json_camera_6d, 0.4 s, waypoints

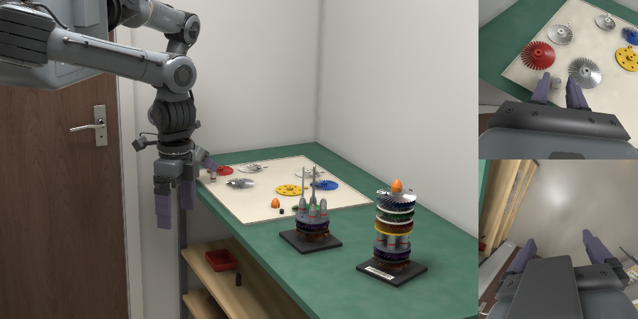R -127 107 1455, 0 94 33, -37 31 -88, 94. L -98 20 2430, 56 43 70, 68 25 -69, 34. Base. Camera 893, 0 -94 -33
{"right": {"position": [-0.127, 0.107, 1.455], "rotation": [0.930, 0.126, -0.346, -0.368, 0.306, -0.878], "gripper": 0.094}, "left": {"position": [-0.098, 0.020, 2.430], "rotation": [0.476, -0.866, 0.154, 0.675, 0.248, -0.695], "gripper": 0.034}, "base": [0.000, 0.000, 0.000]}

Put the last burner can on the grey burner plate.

{"right": {"position": [-0.127, 0.107, 1.455], "rotation": [0.930, 0.125, -0.345, -0.367, 0.306, -0.878], "gripper": 0.094}, "left": {"position": [-0.098, 0.054, 2.442], "rotation": [0.478, -0.865, 0.153, 0.675, 0.250, -0.694], "gripper": 0.034}, "base": [0.000, 0.000, 0.000]}
